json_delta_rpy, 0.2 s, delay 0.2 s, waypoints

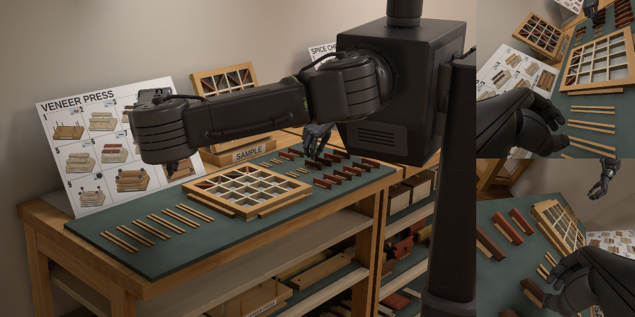R 406 -420 53, 20 5 -98, 27 96 10, 12, tips 12 27 104, 20 51 105, 5 51 105, -8 33 56, -18 33 51. L 519 108 164, 0 0 -100, -49 87 0, 13, tips 13 -27 105, 20 -52 106, 5 -52 105, -8 -34 56, -18 -33 50. Base. Camera -320 1216 705, 48 -80 -35, -86 -51 0

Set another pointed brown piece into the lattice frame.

{"right": {"position": {"x": 0.8, "y": 2.3, "z": -18.7}, "grip": 0.14, "thumb": {"thumb_x": -0.1, "thumb_y": 0.0, "thumb_z": 0.0}, "index": {"index_x": 0.0, "index_y": -0.1, "index_z": 0.0}, "middle": {"middle_x": 0.0, "middle_y": -0.8, "middle_z": 0.0}, "ring": {"ring_x": -0.1, "ring_y": 0.2, "ring_z": 0.4}, "little": {"little_x": 0.8, "little_y": -0.7, "little_z": -0.3}}, "left": {"position": {"x": 0.1, "y": 0.0, "z": 0.0}, "thumb": {"thumb_x": 0.1, "thumb_y": -0.3, "thumb_z": 0.0}, "index": {"index_x": 0.0, "index_y": -0.1, "index_z": 0.0}, "middle": {"middle_x": 0.1, "middle_y": -0.1, "middle_z": 0.0}, "ring": {"ring_x": 0.0, "ring_y": 0.9, "ring_z": -0.1}, "little": {"little_x": 0.1, "little_y": 0.0, "little_z": -0.1}}, "base": {"forward": 0.9, "left": 0.6, "turn_left": 0.0}}
